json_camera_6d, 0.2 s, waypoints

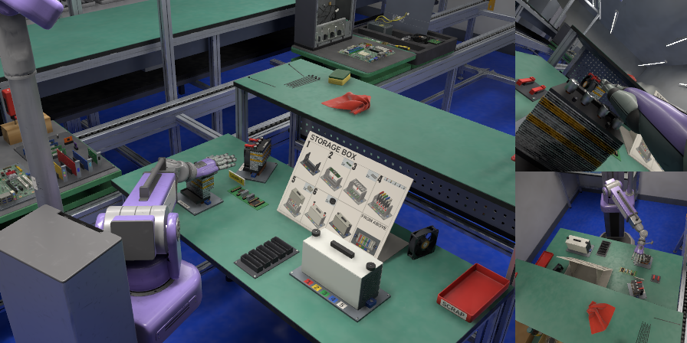R -153 29 2041, 36 57 74, 64 -72 25, 27, tips 57 103 75, 27 141 91, 4 150 97, -17 142 93, -40 121 81. Base. Camera 1165, 0 -86 -52
{"arm": {"position": [-0.153, 0.029, 2.041], "rotation": [-0.679, -0.382, 0.626, 0.642, -0.724, 0.254], "gripper": 0.027, "thumb": [0.057, 0.103, 0.075], "index": [0.027, 0.141, 0.091], "middle": [0.004, 0.150, 0.097], "ring": [-0.017, 0.142, 0.093], "little": [-0.040, 0.121, 0.081]}, "base": [0.000, 0.000, 0.000]}

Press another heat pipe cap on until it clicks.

{"arm": {"position": [-0.160, 0.025, 2.048], "rotation": [-0.679, -0.381, 0.627, 0.640, -0.725, 0.252], "gripper": 0.027, "thumb": [0.056, 0.103, 0.075], "index": [0.027, 0.141, 0.092], "middle": [0.004, 0.150, 0.097], "ring": [-0.017, 0.142, 0.093], "little": [-0.040, 0.120, 0.081]}, "base": [0.000, 0.000, 0.000]}
